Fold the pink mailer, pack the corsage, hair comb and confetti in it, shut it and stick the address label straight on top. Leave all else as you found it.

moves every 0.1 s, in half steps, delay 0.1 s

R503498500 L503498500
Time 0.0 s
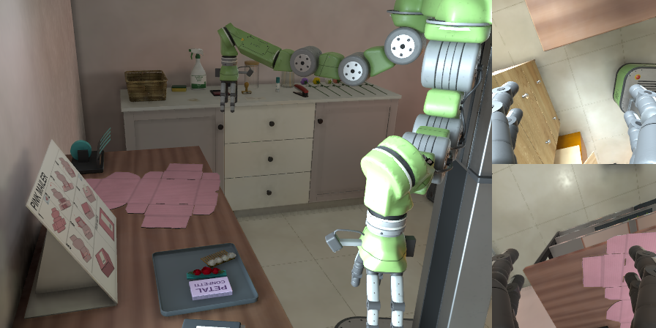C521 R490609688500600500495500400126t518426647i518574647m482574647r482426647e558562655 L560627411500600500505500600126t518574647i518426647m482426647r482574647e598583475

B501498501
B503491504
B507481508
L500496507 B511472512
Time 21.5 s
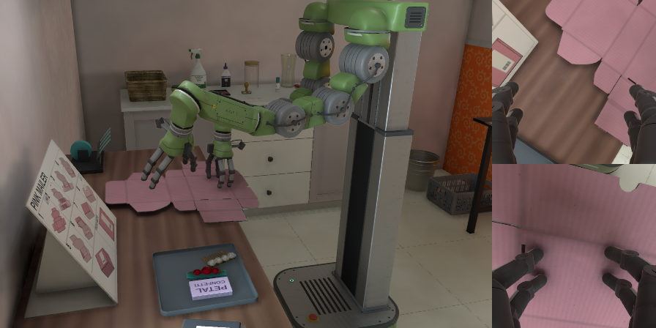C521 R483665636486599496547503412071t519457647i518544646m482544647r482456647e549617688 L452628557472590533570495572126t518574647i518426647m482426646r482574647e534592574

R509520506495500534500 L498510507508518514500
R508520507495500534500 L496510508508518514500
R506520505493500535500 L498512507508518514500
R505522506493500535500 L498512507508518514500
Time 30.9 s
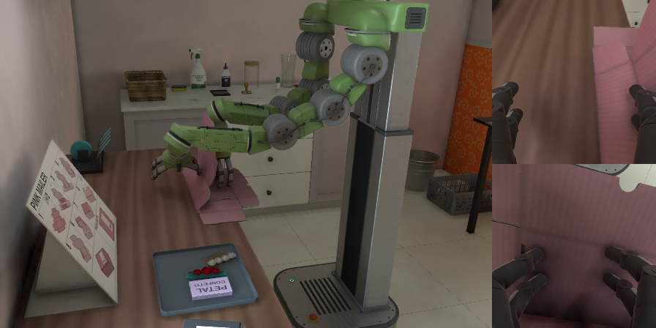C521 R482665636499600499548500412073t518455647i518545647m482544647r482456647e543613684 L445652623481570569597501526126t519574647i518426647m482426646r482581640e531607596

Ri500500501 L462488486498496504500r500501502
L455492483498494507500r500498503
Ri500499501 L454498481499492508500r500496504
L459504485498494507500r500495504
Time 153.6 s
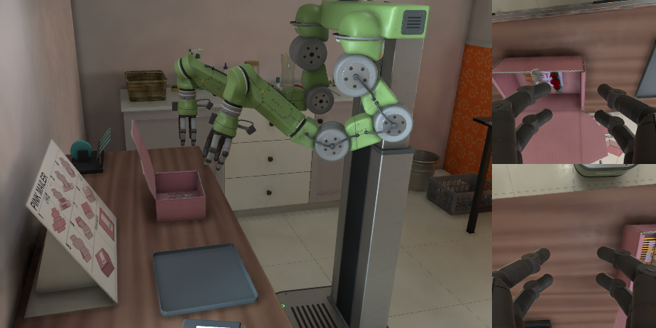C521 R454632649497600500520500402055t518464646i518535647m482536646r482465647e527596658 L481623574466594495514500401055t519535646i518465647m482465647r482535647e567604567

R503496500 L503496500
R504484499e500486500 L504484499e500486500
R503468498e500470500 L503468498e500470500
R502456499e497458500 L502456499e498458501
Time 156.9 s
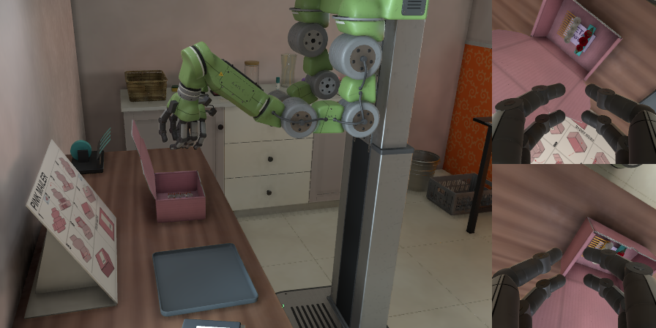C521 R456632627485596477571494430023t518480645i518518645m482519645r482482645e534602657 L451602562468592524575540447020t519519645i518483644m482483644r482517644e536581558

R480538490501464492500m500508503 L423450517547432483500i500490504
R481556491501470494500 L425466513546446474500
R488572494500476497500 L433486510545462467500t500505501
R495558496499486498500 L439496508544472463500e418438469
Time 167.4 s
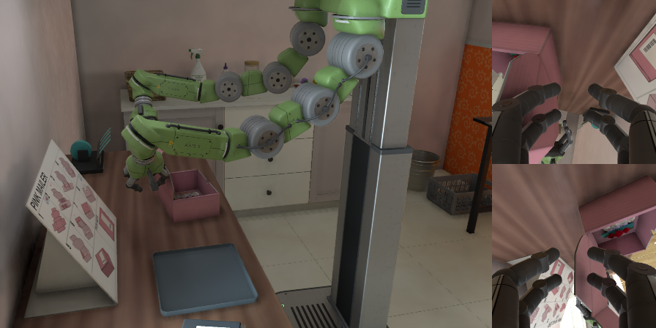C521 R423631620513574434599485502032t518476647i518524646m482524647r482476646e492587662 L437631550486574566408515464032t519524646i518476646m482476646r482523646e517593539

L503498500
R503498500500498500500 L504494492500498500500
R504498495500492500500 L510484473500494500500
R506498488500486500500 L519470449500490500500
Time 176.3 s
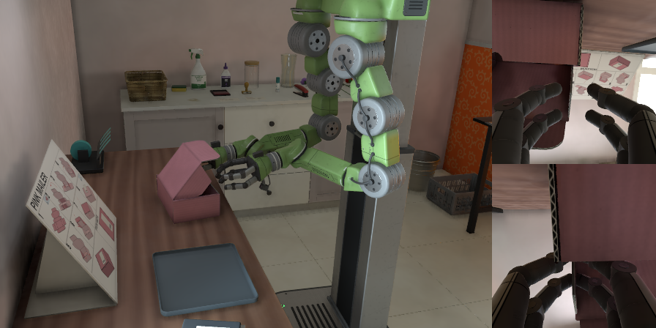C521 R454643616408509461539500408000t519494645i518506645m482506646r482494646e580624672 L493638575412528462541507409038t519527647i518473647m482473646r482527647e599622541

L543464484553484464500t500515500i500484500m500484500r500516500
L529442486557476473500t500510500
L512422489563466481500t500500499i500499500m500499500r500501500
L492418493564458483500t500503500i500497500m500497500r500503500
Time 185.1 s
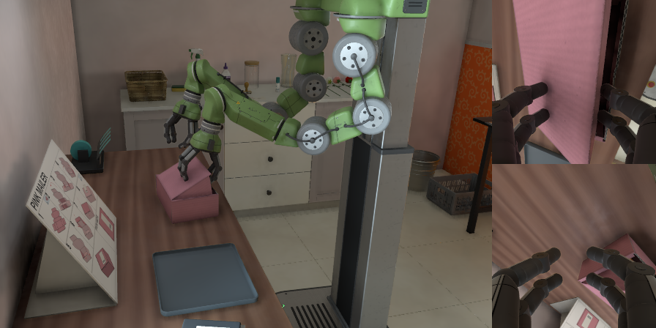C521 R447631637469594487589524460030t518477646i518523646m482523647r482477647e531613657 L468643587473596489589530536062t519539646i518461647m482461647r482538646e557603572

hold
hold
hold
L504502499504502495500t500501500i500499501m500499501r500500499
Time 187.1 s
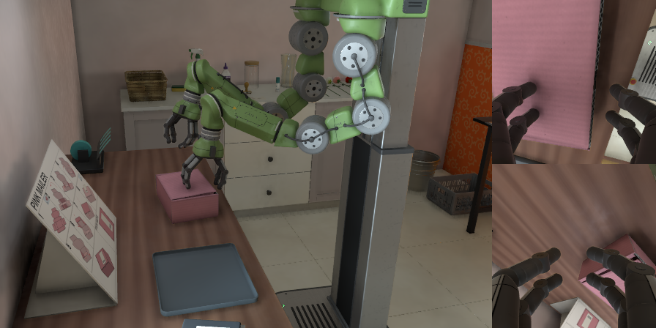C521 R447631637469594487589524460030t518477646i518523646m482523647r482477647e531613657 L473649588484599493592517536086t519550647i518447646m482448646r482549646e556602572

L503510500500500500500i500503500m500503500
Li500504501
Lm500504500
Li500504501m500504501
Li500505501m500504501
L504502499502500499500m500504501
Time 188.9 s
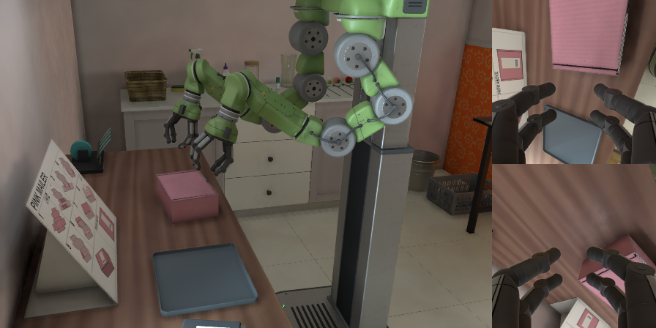C521 R447631636469594487589524460030t518477646i518523646m482523647r482477647e531613657 L478624563461591485585542533041t519529646i518472646m482472646r482527646e571601566

Lt500494499i500508499m500508499r500492499
Lt500501501i500497501m500497501r500504501
B500501500
B497509503
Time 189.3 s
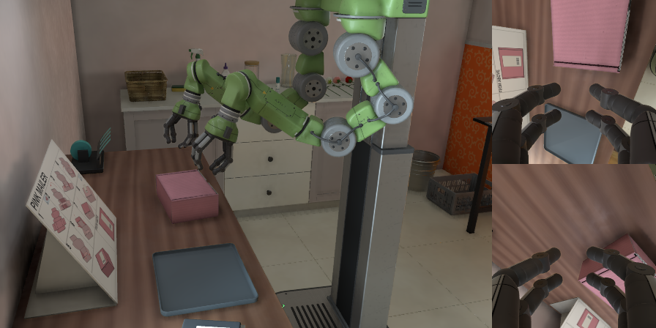C521 R447631636469594487589524460030t518477646i518523646m482523647r482477647e531613657 L478624563461591485585542533034t519526646i518475646m482476646r482524646e571601566

B491523507
B486537510
B483546513
B482549514
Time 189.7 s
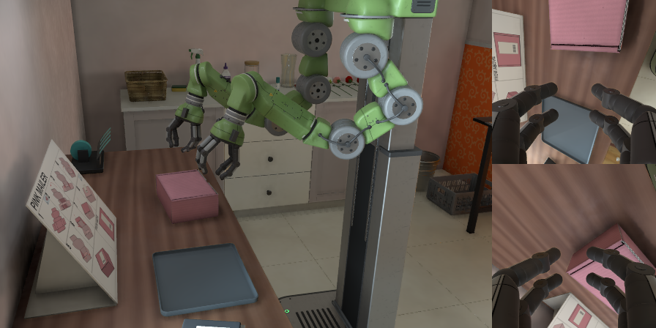C521 R452631625469594486590523462030t518477646i518523646m482523647r482477647e535613648 L485624553462591483584542534039t519528647i518472647m482473647r482528646e577601558

B483544513
B487533509
B494516504
hold
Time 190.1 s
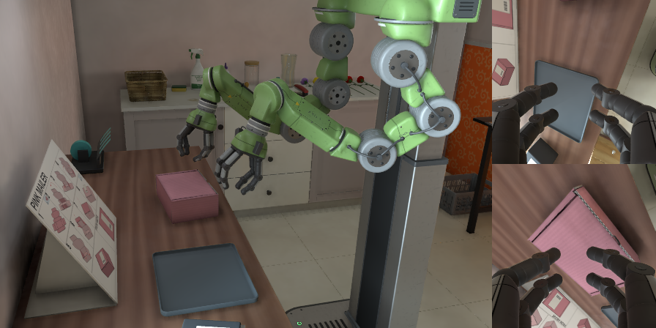C521 R464630602469594486591525466030t518477646i518523646m482523647r482477647e545613629 L499624530462591483583542538039t519528647i518472647m482473647r482528646e590601540

hold
hold
hold
hold
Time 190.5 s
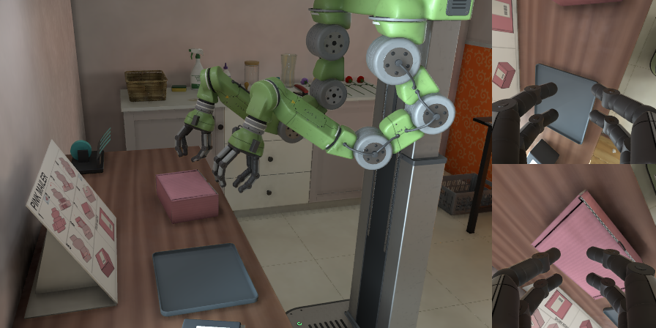C521 R461631606470594485591523465030t518477646i518523646m482523647r482477647e544613629 L496625534462591482583542537040t519528647i518472647m482473647r482528646e590601541

hold
hold
hold
hold
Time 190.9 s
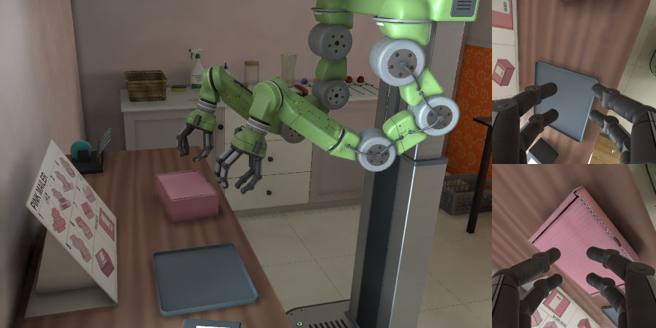C521 R462631604469594485591524465030t518477646i518523646m482523647r482477647e545613629 L497624532462591483583542537040t519528647i518472647m482473647r482528646e590601540

hold
R494498519 L501498477500502500500t500496500i500504500m500504500r500496500
R488498541 L499496448500504503500t500495500i500505500m500505500r500495500
R479498563 L494494420500508503500t500495500
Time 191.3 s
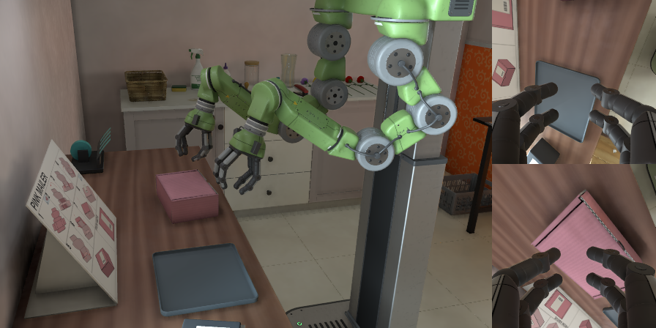C521 R461631607470594485591524465030t518477646i518523646m482523647r482477647e544613629 L497624530462591483583542536036t519526647i518474647m482474647r482527646e590601540

R472498577 L489492404500510503500t500495500i500505500m500505500r500495500
R468498585 L489492397498510504500t500496500i500505500m500504500r500495500
R466500586 L491492395499508506500t500496499i500506499m500506499r500495499
R466498586 L492492394499508506500t500488496i500518494m500518494r500483494
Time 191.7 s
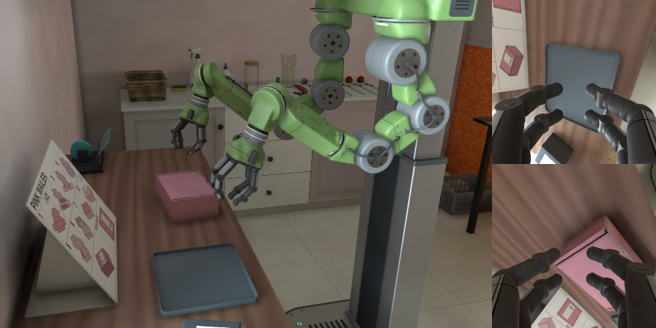C521 R454631625470594485591523465030t518477646i518523646m482523647r482477647e539611636 L494623507458590486585544530023t519520646i518480646m482480646r482520646e586602537

R470498584 L492492394498510504500t500498499i500503499m500503499r500497499
R476498569 L492492394498510504500t500502501i500497501m500497501r500502501
R482498550 L494494393498510504500
R491498529 L497492394496510505500r500505502
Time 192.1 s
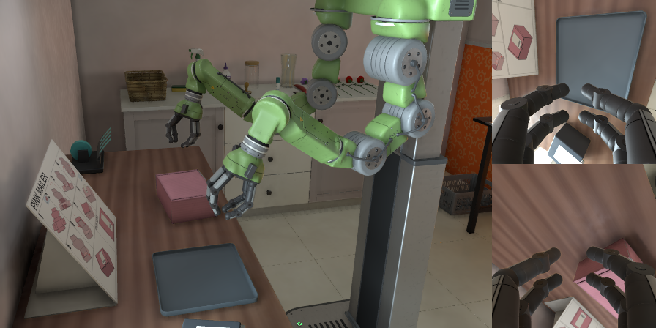C521 R448631640470594485591523465030t518477646i518523646m482523647r482477647e534609641 L492622485455589489585546523019t519518646i518483646m482483646r482517646e578600528

L502492394496510505500e469494448
L507492394499510506500e473492443
Re499500498 L509492394499510506500e474488437
L515490395498512504500
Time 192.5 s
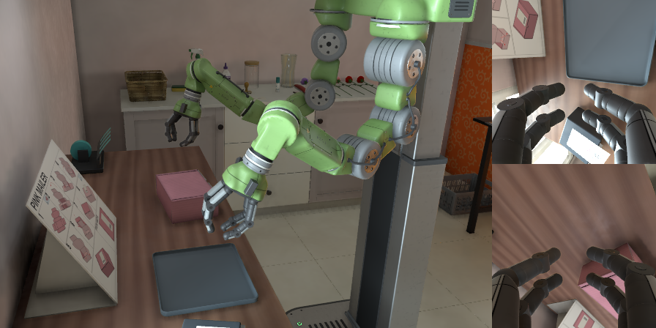C521 R447631642470594485591524465030t518477646i518523646m482523647r482477647e533609642 L492620462451587493585550516022t519519646i518481646m482481646r482519646e573598516

L522490397498512504500
L529490400498512507500
L534490401498514507500
L541488403496514505500
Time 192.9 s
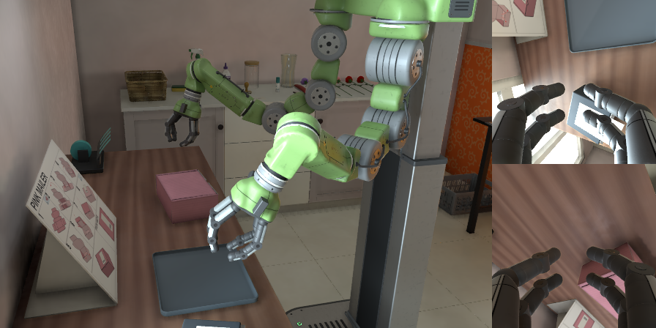C521 R447631641470594485591524465030t518477646i518523646m482523647r482477647e533609641 L497619440447585497585553507022t519519646i518481646m482481646r482519646e571593502

L545488405496514505500
L548490406499514506500
L547490409499514506500
L541490423498510504500
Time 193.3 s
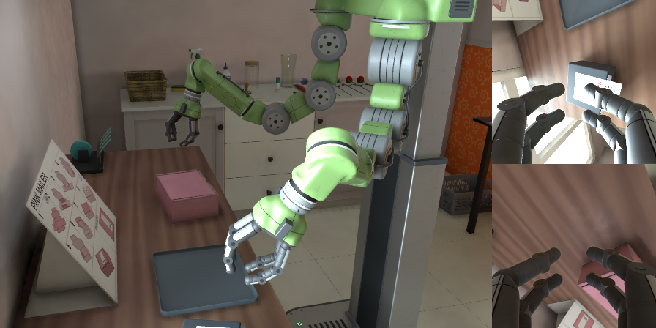C521 R447631641470594485591524465030t518477646i518523646m482523647r482477647e533609641 L507617420444583503583556498022t519519646i518481646m482481646r482519646e573585486

L532492445497508502500
L517494473497504502500
hold
hold
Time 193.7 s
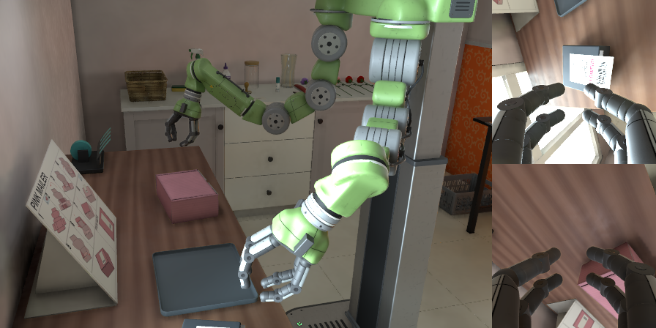C521 R447631641470594485591524465030t518477646i518523646m482523647r482477647e533609641 L511616412443582504582558494022t519519646i518481646m482481646r482519646e574581480

hold
hold
hold
hold
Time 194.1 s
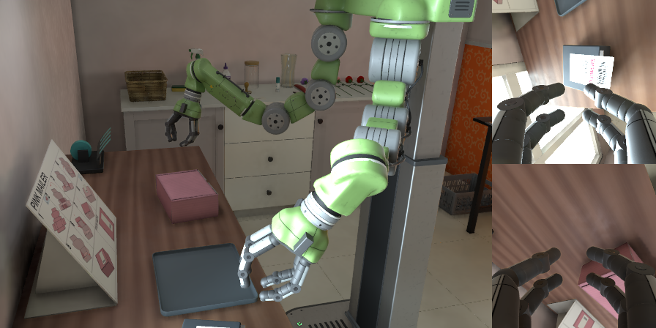C521 R447631641470594485591524465030t518477646i518523646m482523647r482477647e533609641 L511616412443582504582557494022t519519646i518481646m482481646r482519646e574581480

hold
hold
L505514506500500503500
L510536507500500507500
L516560508501500512500
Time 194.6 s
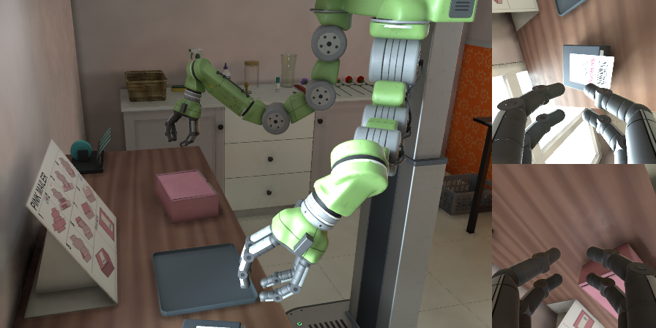C521 R447631641470594485591524465030t518477646i518523646m482523647r482477647e533609641 L511618413442581504581558494022t519519646i518481646m482481646r482519646e575584481

L520570507501500514500
L520566510502500513500
L513548508500500510500
L506526505499498506500
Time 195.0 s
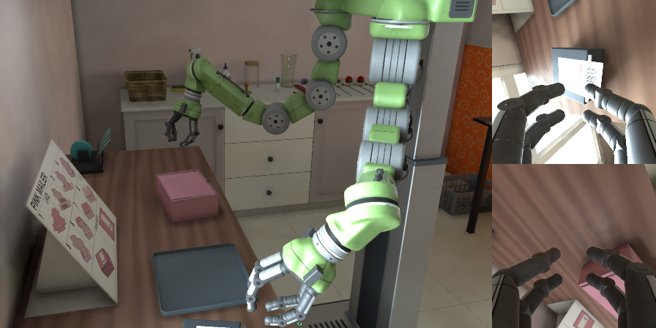C521 R447631641470594485591524465030t518477646i518523646m482523647r482477647e533609641 L514632414435575505575566495022t519519646i518481646m482481646r482519646e579592485

L504508505
L502496503500500500500
hold
L501500502
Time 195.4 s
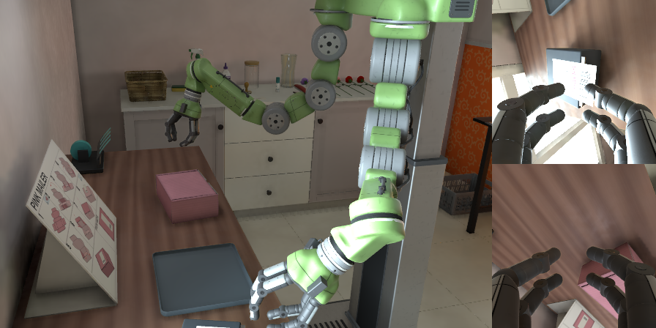C521 R447631641470594485591524465030t518477646i518523646m482523647r482477647e533609641 L515634414433574505574567495022t519519646i518481646m482481646r482519646e580593485

L501508502501500502500
L500516503500500503500
L498526501499500506500
L497534502499500506500
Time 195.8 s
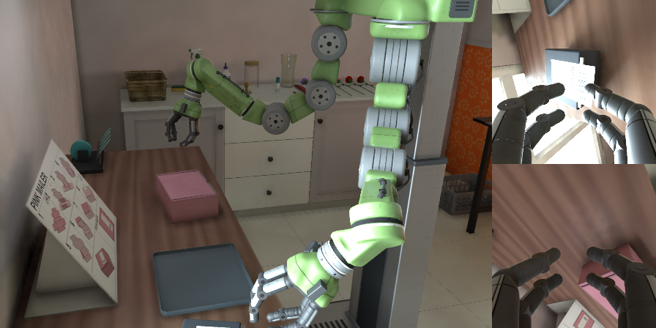C521 R447631641470594485591524465030t518477646i518523646m482523647r482477647e533609641 L515636414433574505574567495022t519519646i518481646m482481646r482519646e580594485

L498538501501500504500
L497540502501500504500
L497538502
L494534502
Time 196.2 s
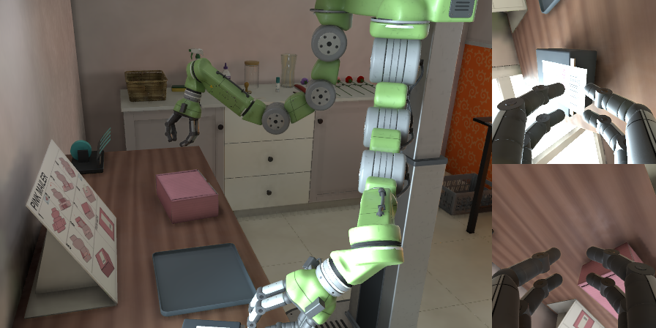C521 R447631641470594485591524465030t518477646i518523646m482523647r482477647e533609641 L513645414430571505571570495022t519519646i518481646m482481646r482519646e580597485

L482522503
L472512506
L469502505
L478498504
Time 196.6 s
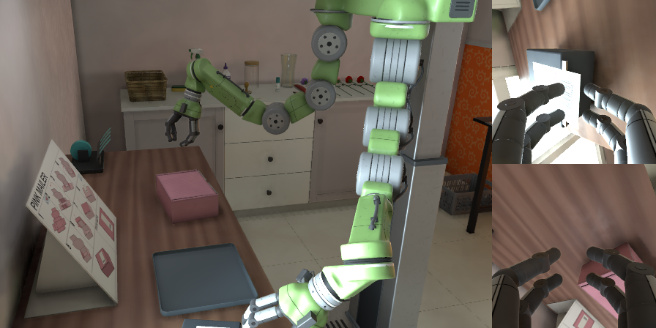C521 R447631641470594485591524465030t518477646i518523646m482523647r482477647e533609641 L509650415430571505571570495022t519519646i518481646m482481646r482519646e577597484

L488498504
hold
hold
hold
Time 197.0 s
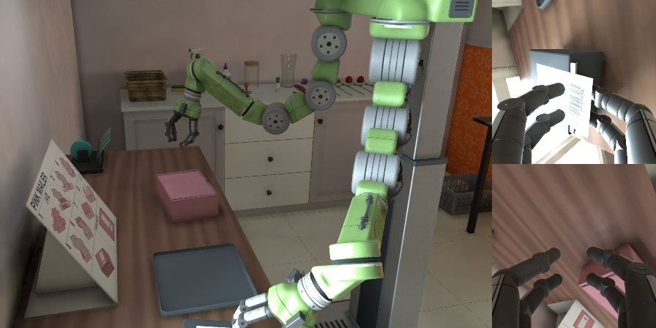C521 R447631641470594485591524465030t518477646i518523646m482523647r482477647e533609641 L506650415430571505571570495022t519519646i518481646m482481646r482519646e577596484

hold
L504492502t500498500i500502500m500502500r500498500
L504488502t500497499i500504499m500503499r500496499
L504488502t500492497i500511496m500511496r500489496
L502490503t500496500i500503500m500503500r500496500
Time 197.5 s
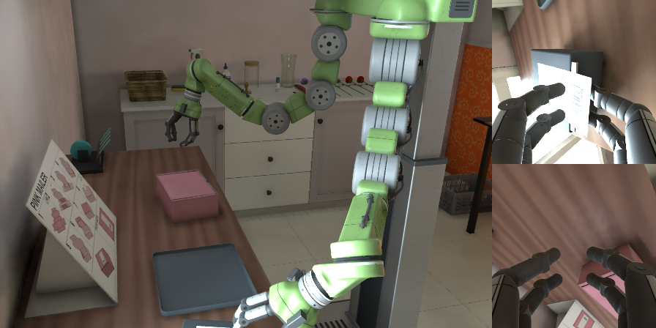C521 R447631641470594485591524465030t518477646i518523646m482523647r482477647e533609641 L507649415430571505571570495018t519517646i518483646m482483646r482517646e577596484

L501490502i500502501m500502501r500498501
L501492502t500499502i500500502m500500502r500500502
L502492503t500497501i500502501m500502501r500497501
L502494503t500496500i500504500m500504500r500496500
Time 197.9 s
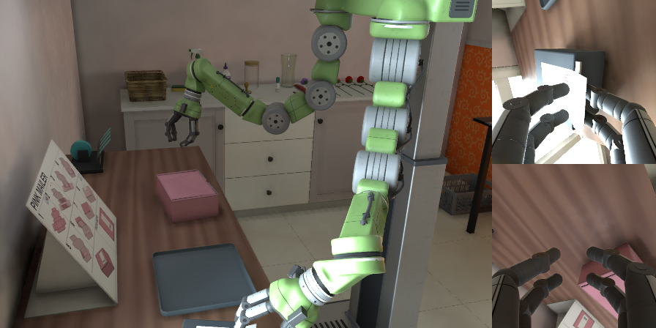C521 R447631641470594485591524465030t518477646i518523646m482523647r482477647e533609641 L507647415430571505571570495010t519513646i518487646m482487646r482513646e577596484

L501492502t500495500i500504500m500504500r500495500
L498490501t500495500i500504500m500504500r500495500
Lt500495500i500504500m500504500r500495500
Lt500496500i500504500m500504500r500496500
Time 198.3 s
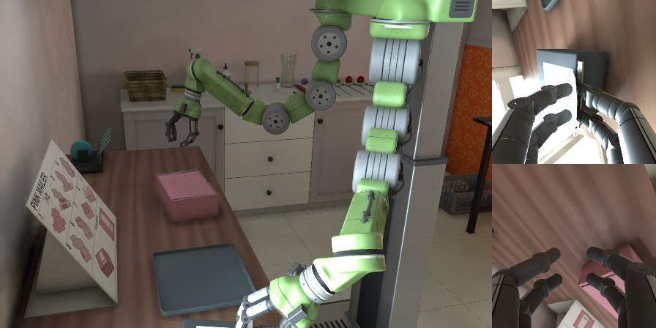C521 R447631641470594485591524465030t518477646i518523646m482523647r482477647e533609641 L506646415430571505571570495000t519507647i518491646m482491646r482508647e577596484

Li500499500m500504500
Lt500495497i500508496m500507496r500492496
L500494503t500489494i500516492m500516492r500484492
L492474503t500484491i500524487m500522487r500477486
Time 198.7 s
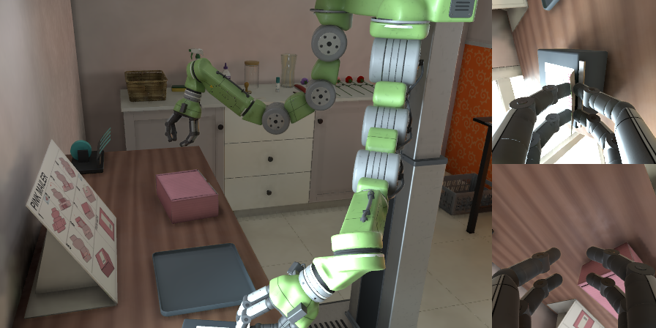C521 R447631641470594485591524465030t518477646i518523646m482523647r482477647e533609641 L507646415430571505571570495000t519506647i518491647m482492647r482506647e577596484

L485446503i500522488r500478487
R502498503 L479416505
L473402510t500486492m500520489
L462412533501498502500r500480489
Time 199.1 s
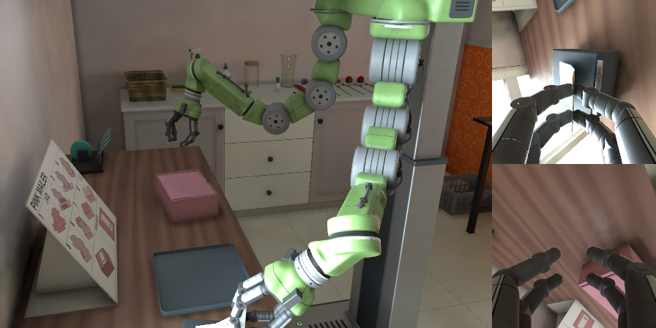C521 R447631641470594485591524465030t518477646i518523646m482523647r482477647e533609641 L503634415430571505571570495000t519504646i518493645m482494645r482505646e575591484

L452436560501496502500
L447466583500494500500t500486493
L445484594500492500500
L444496600500492500500
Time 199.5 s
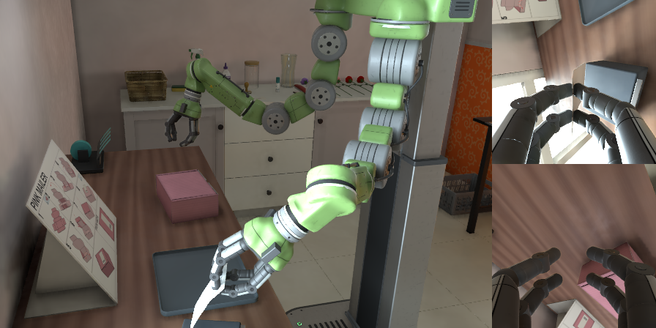C521 R447631641470594485591524465030t518477646i518523646m482523647r482477647e533609641 L494623425430571503571570497000t519504646i518493645m482494645r482505646e572593492

L443500601501494502500
L443500598501494502500
L445500597500494500500
L445500597500494500500
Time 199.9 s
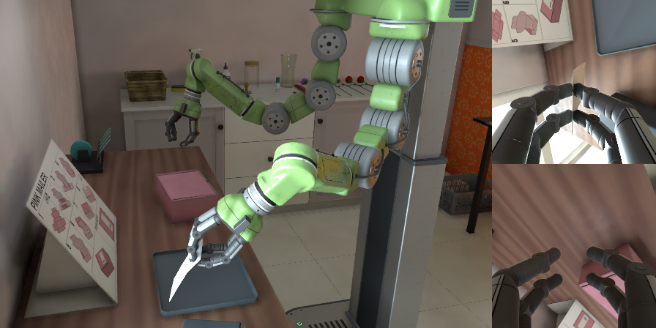C521 R447631641470594485591524465030t518477646i518523646m482523647r482477647e533609641 L480622449430571498571570502000t519504646i518493645m482494645r482505646e570600509

L445502597500492500500
L445500597501492502500
L445500597501494502500
L445500597500494500500
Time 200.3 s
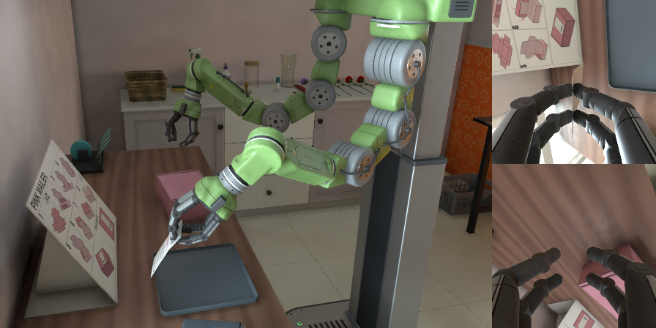C521 R447631641470594485591524465030t518477646i518523646m482523647r482477647e533609641 L468623469430571494571570506000t519504646i518493645m482494645r482505646e569603519

L445500597500492500500
L449500599501492502500
L455500602501494502500
L465500605500494500500
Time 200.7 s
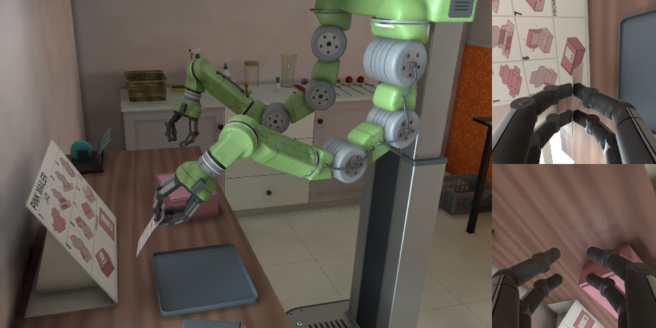C521 R447631641470594485591524465030t518477646i518523646m482523647r482477647e533609641 L456623490431571490571570510000t519504646i518493645m482494645r482505646e566603527

L473500609500494500500
L481500610500494500500
L487500611500494500500
L491500610501494502500
